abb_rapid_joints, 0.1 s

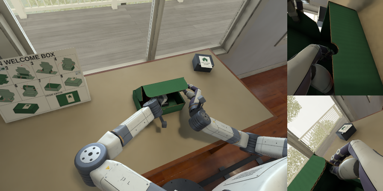R joints 21 13 -51 112 -50 -88 147, 572 -84 151, 94 25 -24, 25 -97 0, 0, tips 15 41 125, 23 55 126, 6 55 125, -10 43 56, -22 42 51. L joints 63 37 -88 99 29 -33 3, 609 48 39, 59 6 -80, -27 96 -13, 96, tips 10 15 122, 21 -101 125, 4 -101 125, -13 -101 122, -28 -100 105. Torso joints 660. Base. Camera 178 357 775, 52 -28 -80, -37 -93 9
T_ROB_R: MoveAbsJ [20.8,13.0,-51.4,112.4,-50.3,-87.8,146.9], vmax, fine, tool0;
T_ROB_R: g_MoveTo 0.0;
T_ROB_R: Set_thumb [14.9,40.7,124.7];
T_ROB_R: Set_index [22.9,54.7,125.8];
T_ROB_R: Set_middle [6.3,55.0,125.3];
T_ROB_R: Set_ring [-10.2,42.7,55.6];
T_ROB_R: Set_little [-22.0,41.7,50.8];
T_ROB_L: MoveAbsJ [63.4,37.0,-87.8,99.1,28.7,-32.8,2.7], vmax, fine, tool0;
T_ROB_L: g_MoveTo 96.0;
T_ROB_L: Set_thumb [10.3,14.8,121.6];
T_ROB_L: Set_index [21.0,-101.3,125.1];
T_ROB_L: Set_middle [4.2,-101.0,125.4];
T_ROB_L: Set_ring [-12.6,-101.3,121.7];
T_ROB_L: Set_little [-28.0,-100.1,104.7];
Set_torso [659.9];
Set_base [0.0,0.0,0.0];

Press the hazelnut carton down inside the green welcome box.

T_ROB_R: MoveAbsJ [20.9,13.0,-51.3,112.4,-50.0,-87.6,146.8], vmax, fine, tool0;
T_ROB_R: g_MoveTo 0.5;
T_ROB_R: Set_thumb [16.6,53.5,120.4];
T_ROB_R: Set_index [20.9,43.2,121.2];
T_ROB_R: Set_middle [6.1,52.6,124.4];
T_ROB_R: Set_ring [-10.5,42.2,56.1];
T_ROB_R: Set_little [-21.4,41.8,51.4];
T_ROB_L: MoveAbsJ [61.4,36.1,-86.8,98.1,26.9,-31.0,4.1], vmax, fine, tool0;
T_ROB_L: g_MoveTo 84.6;
T_ROB_L: Set_thumb [31.8,-6.3,126.7];
T_ROB_L: Set_index [20.9,-100.6,125.8];
T_ROB_L: Set_ring [-12.5,-100.7,122.1];
T_ROB_L: Set_little [-28.2,-101.0,104.5];
Set_base [0.0,-0.1,0.0];
